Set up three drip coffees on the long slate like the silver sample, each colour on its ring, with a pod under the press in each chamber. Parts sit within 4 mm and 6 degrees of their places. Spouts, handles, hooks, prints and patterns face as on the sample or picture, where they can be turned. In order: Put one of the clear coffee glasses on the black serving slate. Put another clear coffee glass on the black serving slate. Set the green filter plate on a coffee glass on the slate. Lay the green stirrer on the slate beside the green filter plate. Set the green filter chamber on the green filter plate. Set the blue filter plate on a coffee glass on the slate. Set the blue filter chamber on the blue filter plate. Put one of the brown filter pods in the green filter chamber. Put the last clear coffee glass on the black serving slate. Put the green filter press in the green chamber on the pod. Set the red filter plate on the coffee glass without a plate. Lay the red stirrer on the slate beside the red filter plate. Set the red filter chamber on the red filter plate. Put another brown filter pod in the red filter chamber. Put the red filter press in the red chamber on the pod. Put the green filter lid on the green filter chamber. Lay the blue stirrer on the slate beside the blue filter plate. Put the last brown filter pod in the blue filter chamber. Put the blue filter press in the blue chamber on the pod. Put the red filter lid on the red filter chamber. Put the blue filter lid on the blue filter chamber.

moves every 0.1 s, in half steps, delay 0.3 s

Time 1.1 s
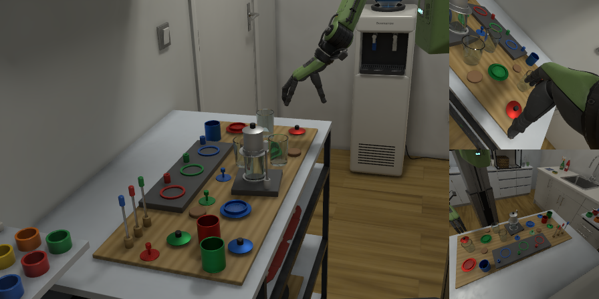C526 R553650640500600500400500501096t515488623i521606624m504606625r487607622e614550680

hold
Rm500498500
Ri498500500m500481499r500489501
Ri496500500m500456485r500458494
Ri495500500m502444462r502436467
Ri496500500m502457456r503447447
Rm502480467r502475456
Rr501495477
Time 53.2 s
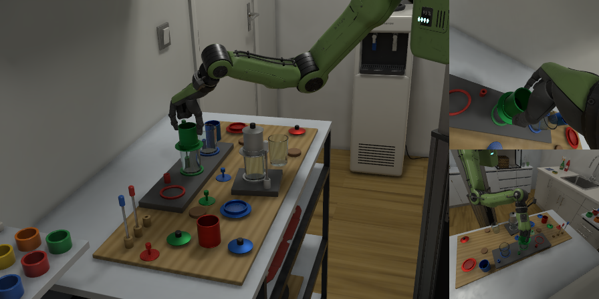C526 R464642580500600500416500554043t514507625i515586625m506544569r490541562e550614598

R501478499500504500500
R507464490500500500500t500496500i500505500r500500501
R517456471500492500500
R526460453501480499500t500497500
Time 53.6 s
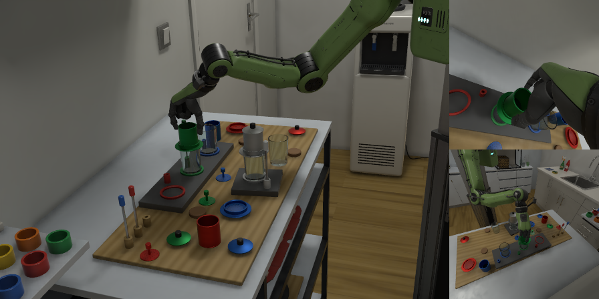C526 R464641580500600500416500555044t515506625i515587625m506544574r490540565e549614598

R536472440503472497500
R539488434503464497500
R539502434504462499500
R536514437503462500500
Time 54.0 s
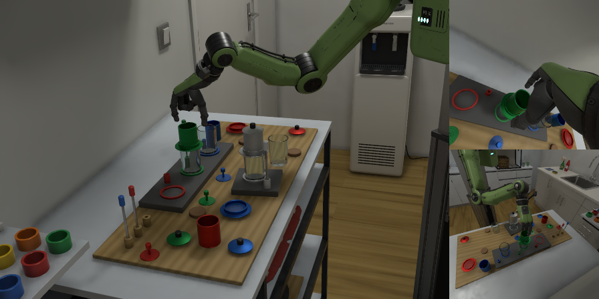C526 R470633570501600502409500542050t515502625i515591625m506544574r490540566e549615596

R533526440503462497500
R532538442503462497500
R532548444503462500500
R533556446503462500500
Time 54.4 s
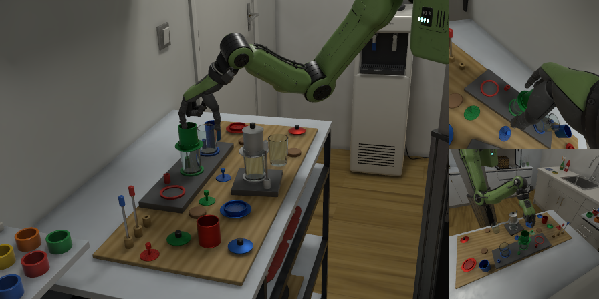C526 R476635560501600504402500519050t515502625i515591625m506544574r490540566e555620590

R533558446503462500500
R533558443503462500500
R533560440503462500500
R536562440503464500500
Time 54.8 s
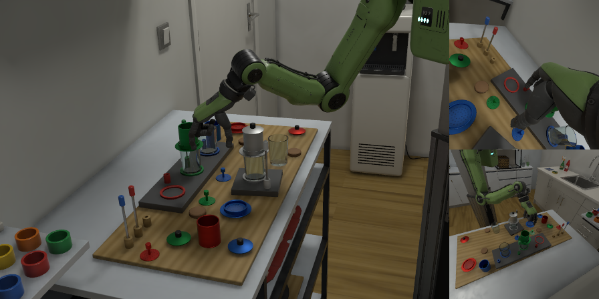C526 R483647548499600507401500489050t515502625i515592625m506544574r490540566e564626585

R534562441503466500500
R532554447501470501500
R528546454501476501500
R522534466500484500500
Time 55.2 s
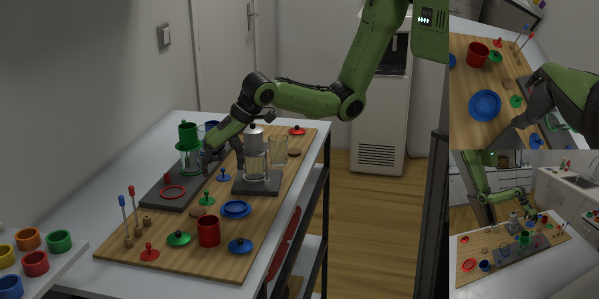C526 R489658537497600509406500467050t515502625i515592625m506544574r490540566e573630578

R515524476500490500500
R508514486500494500500
hold
hold
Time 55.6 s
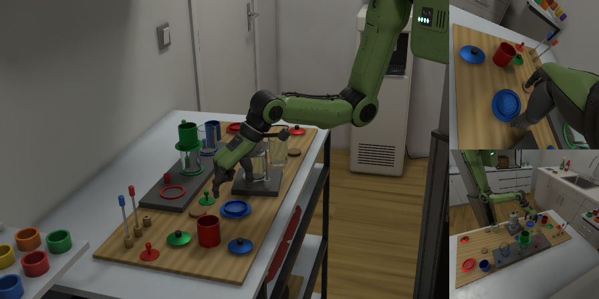C526 R494666530496599509411500455050t515502625i515592625m506544574r490540566e579632574

R501500499
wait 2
R499512499
R499524499500498500500t500503500i500496500
R500532500t500502500r500500499
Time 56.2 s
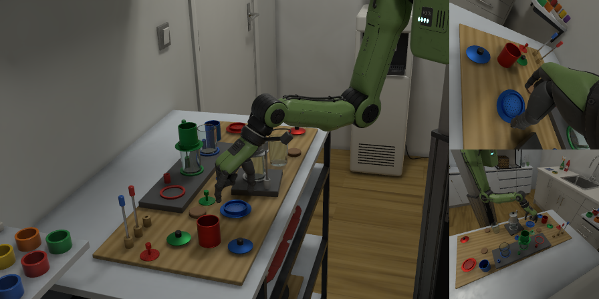C526 R494667529496599509411500454050t515502625i515592625m506544574r490540566e579632573

R500532500t501506500i501492500m500500497r500500497
R500526500t501500500i500498500m500500501r499500500
R501518499t500505500i500495500m500500499r500500499
R501510499t500499500i500503500m500500502r500500502
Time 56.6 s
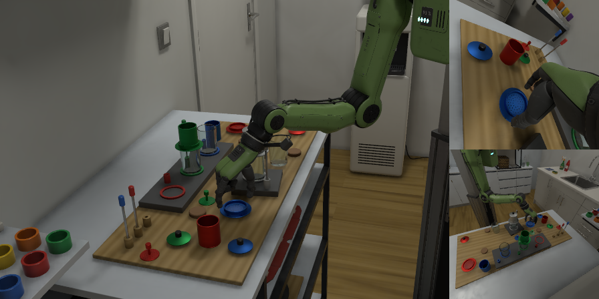C526 R494672529496599509412501453045t515505625i515587625m506544573r490540565e580632573

hold
hold
Rt500502500i500495500
Rt500503500
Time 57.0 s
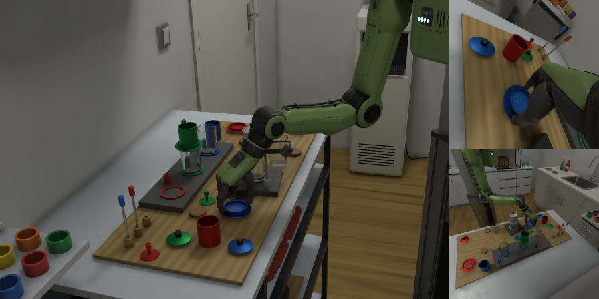C526 R494675529495599509412500453044t515506625i515587625m506544574r490540566e581632573

hold
Rt500503500i500499500
Rt500503500
hold
Rt500500499i500497500
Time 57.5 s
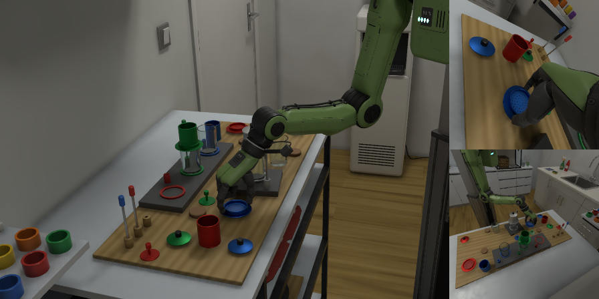C526 R494675529495599509412500453039t515509625i515584625m506544574r490540566e581632573

Rt501504500i501492500m500500498r500500498
R500498500t501505500i501491500m500500497r500500497
R500486500
R500470500t500508500i500492500m500500497r500500497
R499444499m500500497r500500497
R500424500500502500500m500500497
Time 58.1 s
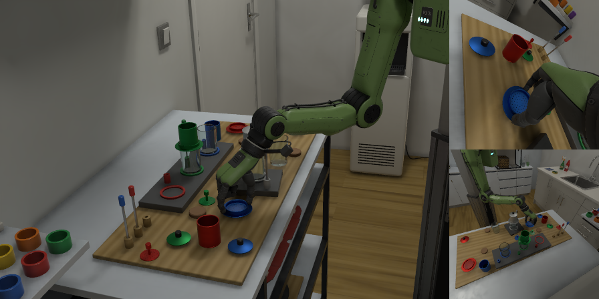C526 R494674529496599509412501453039t515508624i515582625m506544572r490540564e581632573

R499406499500504500500i501492499m500500497r500500497
R500398500500504500500
R500394500500504500500m500500497r500501498
R499396501500504500500
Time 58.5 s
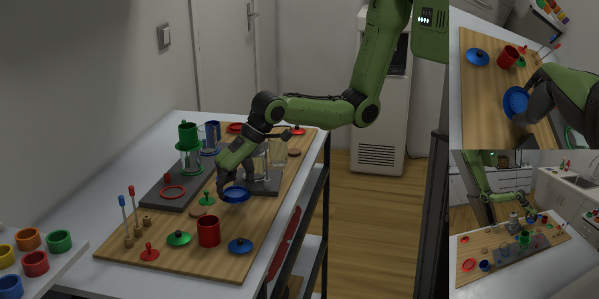C526 R494660529495599509411500454039t515509624i515582626m506544568r490540561e578632573

R494404506500506500500
R490416513501510499500m500501499r500501499
R478438531501518499500
R467462549500528500500
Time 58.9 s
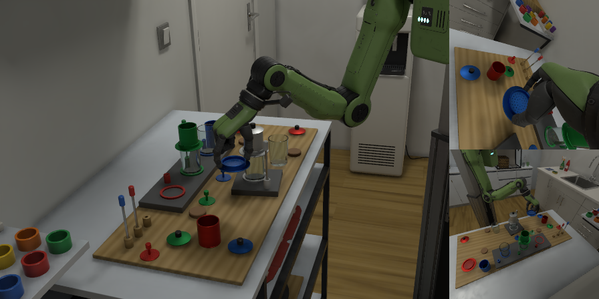C526 R494639529495599509410499457039t515508625i515582625m507544565r490541559e570629570

R461484557500532500500
R461500557500530500500
R468512550500524500500
R474516541500520500500
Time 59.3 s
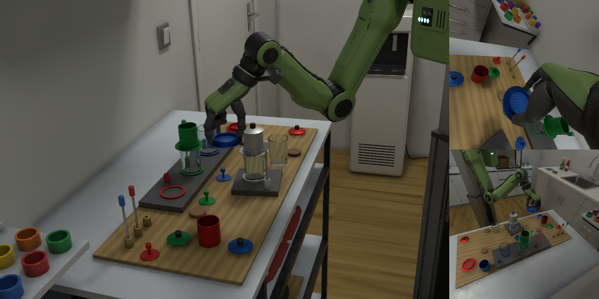C526 R488630538497599510404500473040t515508625i515582625m506545565r490542558e560625574

R482516530500514500500
R488512519500508500500
hold
hold
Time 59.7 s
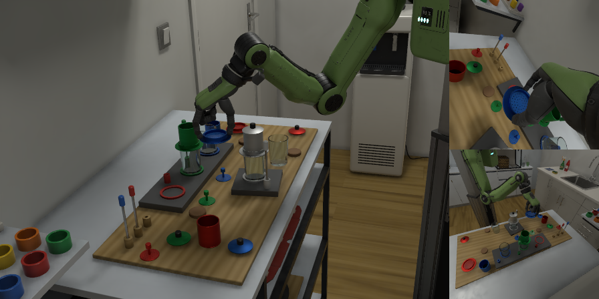C526 R483632546499599510401500488040t515508625i515582625m506545565r490542558e558624581

hold
B500500499
B500500491
B500500476
R500500503500500500500 B500500457
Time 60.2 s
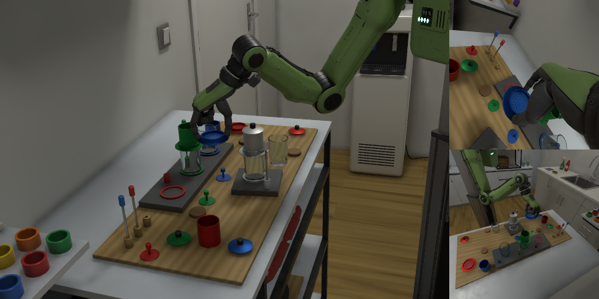C526 R482633547499599510401500489040t515508625i515582625m506545565r490542558e558623582

B500500443
R501500504 B500500433
B500500429
R501500501500500500500 B500500430
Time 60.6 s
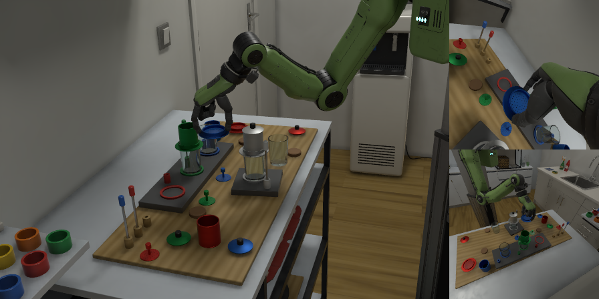C526 R484633567500599511400500502040t515508625i515582625m506545565r490542558e562623590

B500500436
B501500447
R500498497 B501500462
B501500480
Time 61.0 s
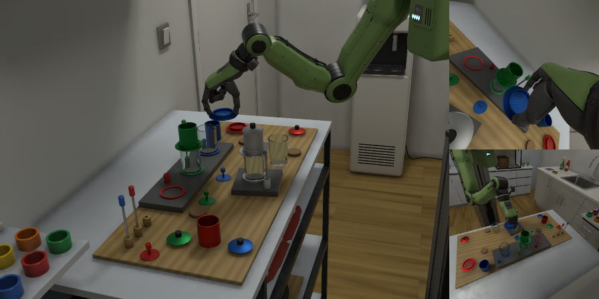C526 R491633596502599510402500521040t515508625i515582625m506545565r490542558e573623603

hold
hold
R499500499
hold
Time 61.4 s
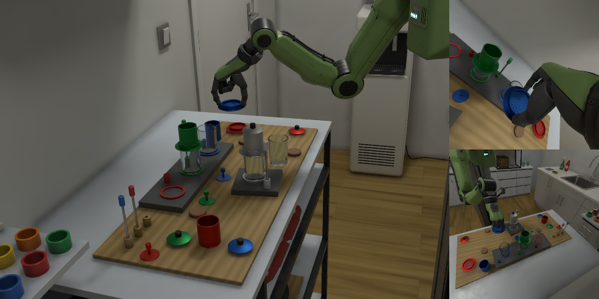C526 R494633603503599510404500526040t515508625i515582625m506545565r490542558e577623607

hold
hold
R487494504500502500500
R472488512500504500500
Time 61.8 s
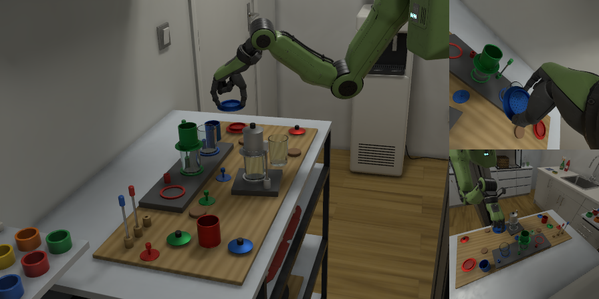C526 R494633603503599510403500526040t515508625i515582625m506545565r490542558e577623607

R448484522500506500500
R430490529500506500500
R426508531
R437532528
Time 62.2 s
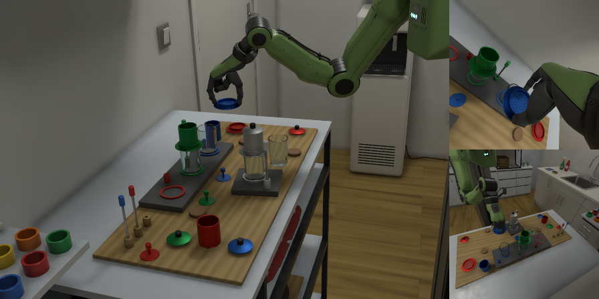C526 R488631605503599510404500528040t515508625i515582625m506545565r490542558e572621607

R462558519501498501500
R486574509500496503500
R499568501
R501548501500496500500
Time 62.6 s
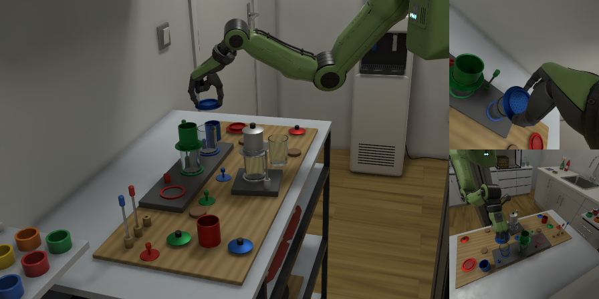C526 R475637610504599510404501530040t515508625i515582625m506545565r490542558e565617607

R500524500
hold
hold
hold
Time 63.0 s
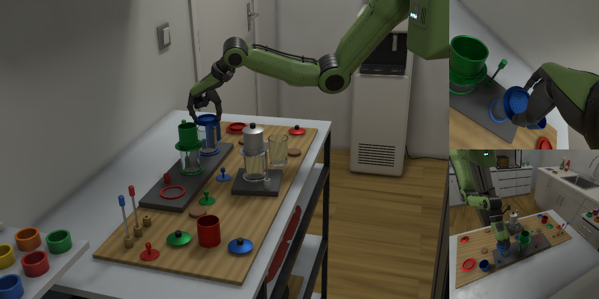C526 R475647611503599510404501527040t515508625i515582625m506545565r490542558e568619606

R499504499
R496510499
R496512499500498500500
R499512499
R500510500
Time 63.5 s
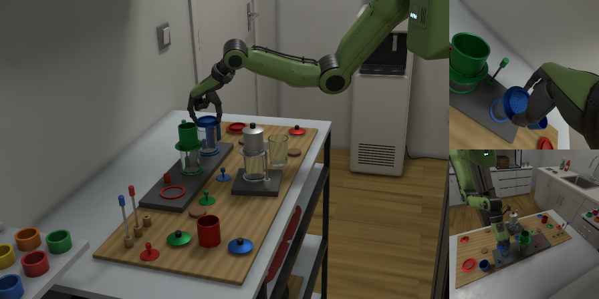C526 R475648611503599510404500527040t515508625i515582625m506545565r490542558e568619606

R500510500
R500508500
R501506499
Rt500505500i500496500m500499502r500500501
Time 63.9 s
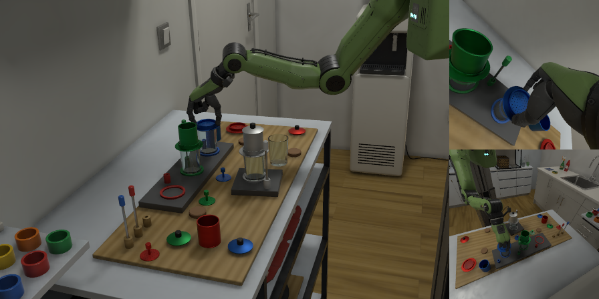C526 R474651611503599510403500526040t515508625i515582625m506545565r490542558e568619606

Rt500499500i500503500m500499506r500499505
Rt500495500i500508500m500498508
Ri500509500m500500507r500499506
Rt500495500r500499504
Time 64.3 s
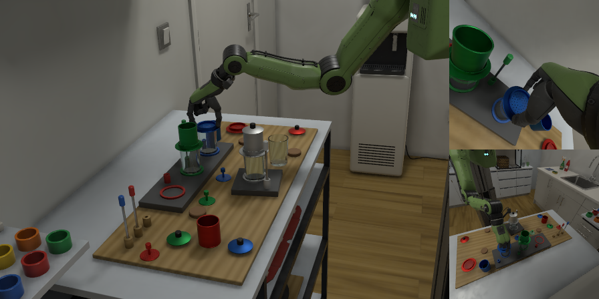C526 R475652610503599510403500526040t515508625i515582625m506544566r490542558e569619606

Rt500498500i500502500
hold
R499498499r500500501
R499486499
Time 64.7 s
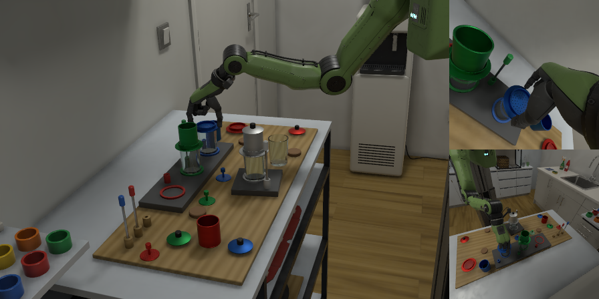C526 R475652610503599510403500526049t515504625i515591626m506544574r490540565e569619606

R497472503500502500500t500502500i500498500
R490458521499510501500t500504500i500496500r500500499
R482456541499520501500t500502500i500498500r499500500
R478464563496528501500t500503500i500497500r500500499
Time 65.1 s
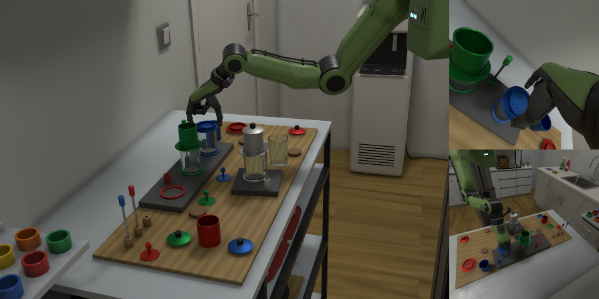C526 R474648611503599510404500527048t515504625i515590626m506544574r490540566e568619606

R481480574494534503500t500499500i500501500r500500501
R493496579493538504500
R503510578493538504500t500499500i500501500
R517528572494534503500
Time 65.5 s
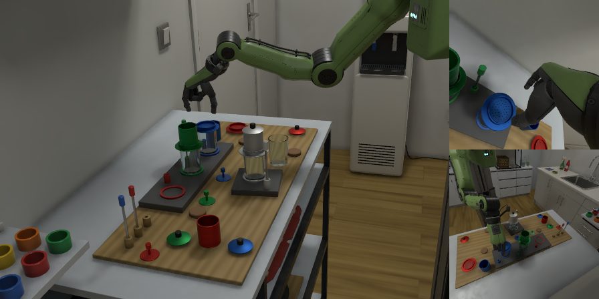C526 R470642623503600506411500546045t515506625i515587626m506544574r490540566e563613611

R525544566496530504500
R531560558497526503500
R530564549497520503500
R526554534499514501500
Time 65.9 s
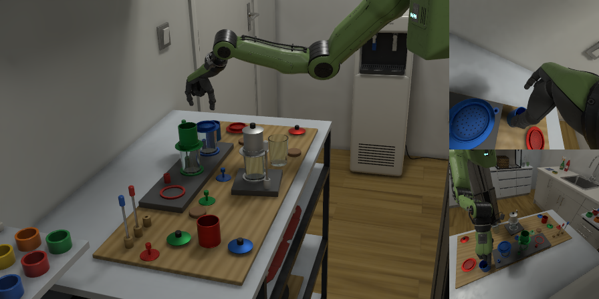C526 R473649637501600501425500566046t515505625i515588626m506544574r490540567e564612618

R519538524500508503500
R510518513
hold
hold
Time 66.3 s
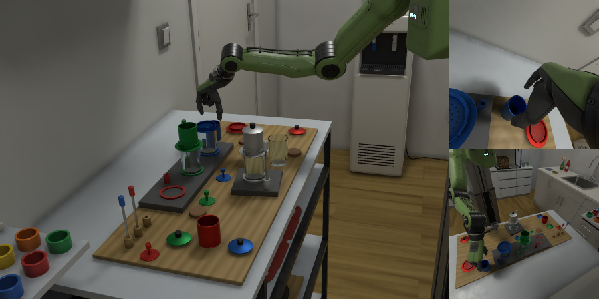C526 R477658644500600500431500572046t515505625i515588626m506544574r490540567e569613621

hold
R501512499500498500500
R500524497500496500500t500503500i500496500
R500534497500494500500t500504500
R499532499500494500500t500501500i500499500
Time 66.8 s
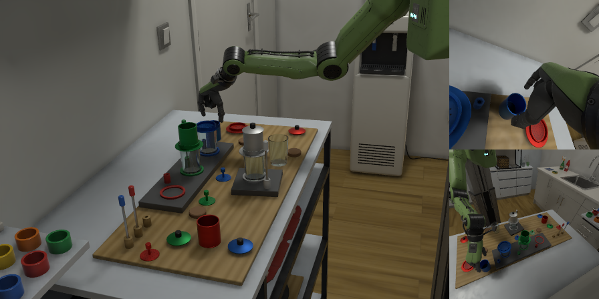C526 R478659644500600500431500572046t515505625i515588626m506544574r490540567e570614621

R500528500t500505500i500495500m500500499r500500498
R500518500500498500500t500501500i500499500m500500501r500500499
R500510500500498500500t500502500i500496500m499500500
Rt500499500i500502500m500500501r500500501
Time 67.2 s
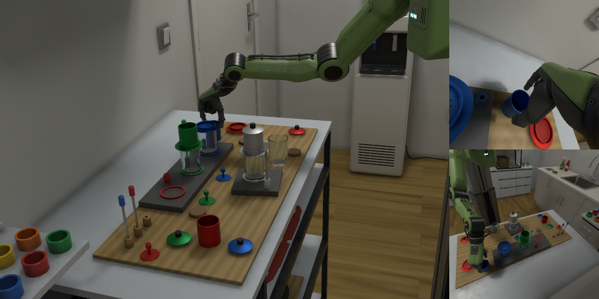C526 R478666644500600500428500570042t515508625i515585626m506544574r490540566e570615620

hold
Rt500503500i500496500
Rt500504500i500495500
hold
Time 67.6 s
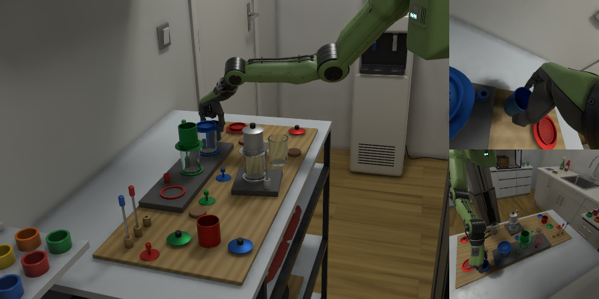C526 R478668644500600500428500569039t515509625i515584626m506544574r490540566e570615620

Rt500504500i500495500
Ri500495500
Rt500504500i500495500
Rt500502500i500497500
Rt501506499i501493499m500500498r500500498
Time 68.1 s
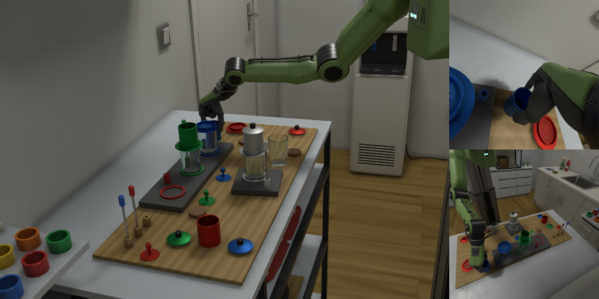C526 R478668644500600500428500569032t515514625i515578626m506544574r490540566e570615620

R500496500t501507499m500500497r500500497
R500486500500502500500t500509499i501491499
R500470500500504500500m500500497r500500497
R499446496500508500500m500500497r500500497
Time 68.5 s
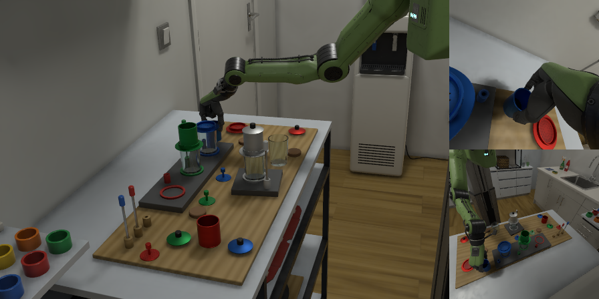C526 R478667644500600500428500569031t515514624i515576626m507544573r490540565e570615620

R496424493500508500500t500508499m500500497
R490408487500506500500m500500497r500500497
R486402480
R478406465500496500500m500500497r500501498
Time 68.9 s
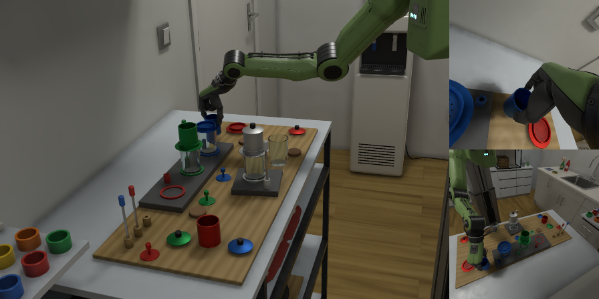C526 R478657643500600500431500572031t515514624i515576626m507544569r490540561e570613621

R471416450500486500500
R471436433499476499500
R478456423500472497500m500501499r500501499
R492480414500470500500
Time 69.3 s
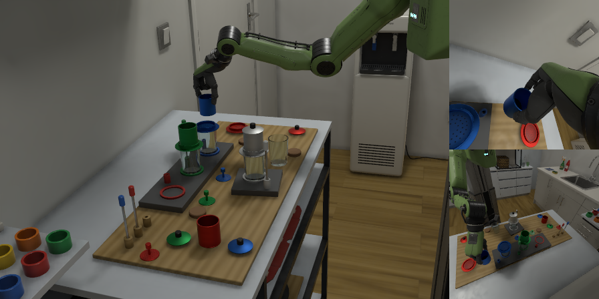C526 R473639637499600500429500570031t515514624i515576626m507544566r490541559e564610620

R506496414500472500500
R519514423500476500500
R522520437500480500500
R518522456500486500500
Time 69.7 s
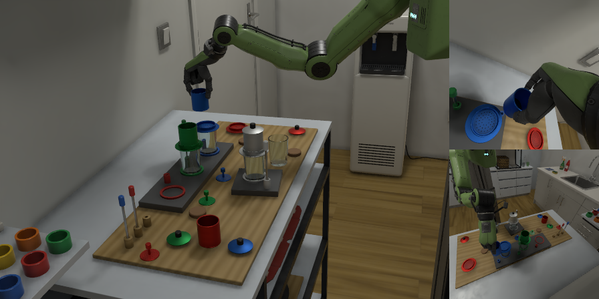C526 R472633619500600500415500553031t515514624i515576626m507545565r490542558e561612612

R511516474500492500500
R504510487
hold
hold
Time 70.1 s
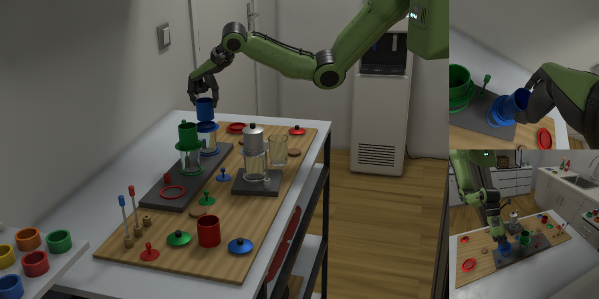C526 R475637611500600500411500545031t515514624i515576626m507545565r490542558e566617608

R501500499500500500500
hold
R500500500
R497506500
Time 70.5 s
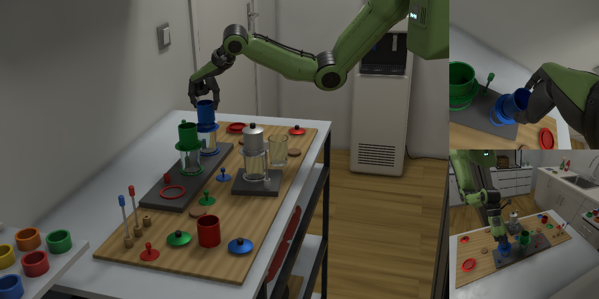C526 R475637611500600500411500545031t515514624i515576626m507545565r490542558e566617608

R494510500
R496514499t501508500r500501499
R497512500500498500500
R500512500
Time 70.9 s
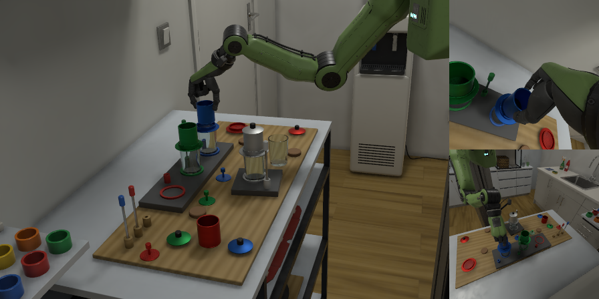C526 R475639611500600500410500544031t515514624i515576626m507545565r490542558e566617608

R500512500
R503512500
R503510500t501506499i500494499
Rt500502500i500498500
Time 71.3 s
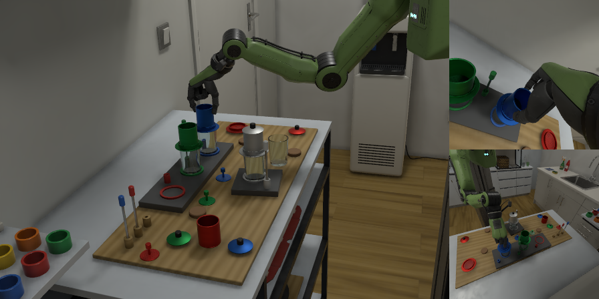C526 R474641611500600500410500544031t515514625i515576626m507545565r490543557e566617607

Rt500499500i500501500
Rt500498500i500502500
Rt500497500i500503500
Rt500496500i500504500
Rt500493500i500510500m500499504r500498504
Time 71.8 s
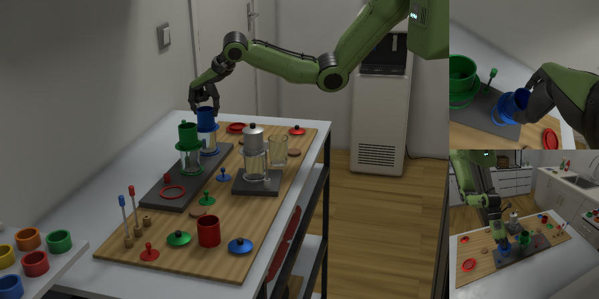C526 R475642611500600500410500544033t515513625i515578626m507545565r490543557e567618607

Rt500495500i500508500m500499507r500498506
Rm500499507r500498507
Rm500500505r500499505
R500498500m500500503r500500503
